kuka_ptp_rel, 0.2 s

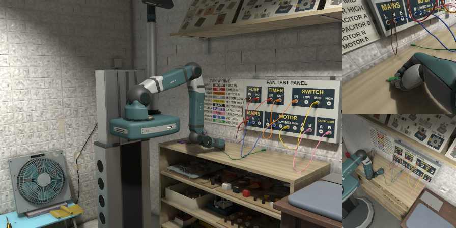R joints -84 64 119 -68 70, 80 559 10, -50 70 -52, 81 58 0, 1, tips 17 34 124, 16 56 125, 6 44 70. Torso joints 660. Base. Camera 1241 -838 457, -75 65 -14, 66 75 -1

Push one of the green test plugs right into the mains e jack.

PTP_REL {A1 0.04, A2 -0.27, A3 0.21, A4 0.05, A5 -0.01}
GRIP(0.0)
SET_thumb({thumb_x -0.1, thumb_y 1.7, thumb_z -0.6})
SET_index({index_x 0.4, index_y -1.9, index_z -0.5})
SET_middle({middle_x 0.0, middle_y 0.1, middle_z -2.6})
